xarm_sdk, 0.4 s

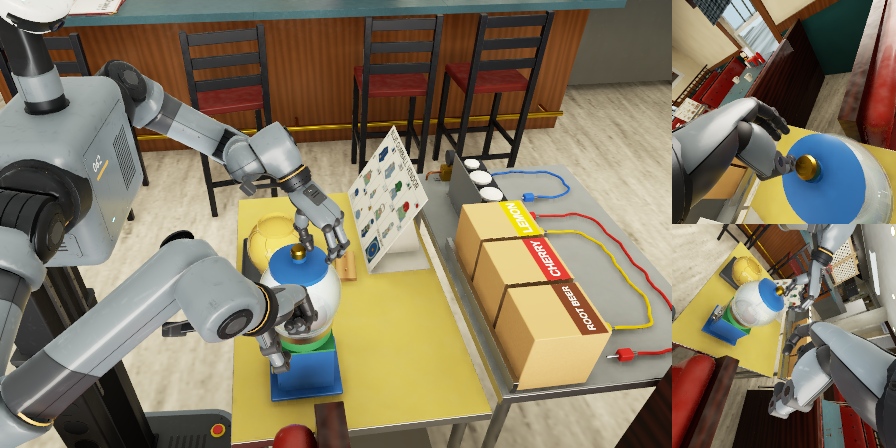R 450 -330 468, 32 -10 -94, 26 97 -1, 27, tips 17 16 107, 27 76 109, 6 44 75, -13 40 67. L 494 -52 404, 1 -1 -100, -82 58 -1, 35, tips 16 -26 122, 26 -76 124, 6 -77 125, -13 -40 66. Base. Camera 482 -806 1077, 5 78 -63, 100 -6 1
right.set_servo_cartesian([450.4, -330.3, 467.8, -179.1, 19.5, 165.4])
right.set_gripper_position(243)
right.move_thumb(17.1, 16.2, 107.3)
right.move_index(26.7, 76.2, 109.1)
right.move_middle(5.6, 44.1, 74.5)
right.move_ring(-13.1, 40.2, 66.5)
left.set_servo_cartesian([493.9, -52.1, 403.5, -179.4, -0.2, -125.4])
left.set_gripper_position(306)
left.move_thumb(16.1, -25.5, 122.2)
left.move_index(26.2, -76.4, 124.2)
left.move_middle(5.6, -76.6, 124.9)
left.move_ring(-13.1, -40.2, 66.2)
base.move(0.0, 0.0, 0.0)

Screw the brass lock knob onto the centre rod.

right.set_servo_cartesian([449.7, -330.7, 468.0, -179.2, 19.5, 165.4])
right.move_index(26.9, 76.6, 109.1)
right.move_middle(5.6, 44.1, 74.6)
right.move_ring(-13.2, 40.1, 66.2)
left.set_servo_cartesian([495.7, -62.8, 403.5, -179.5, -0.1, -123.6])
left.set_gripper_position(360)
left.move_thumb(19.5, -18.7, 123.6)
left.move_index(26.6, -76.4, 124.2)
left.move_ring(-13.4, -40.0, 65.5)
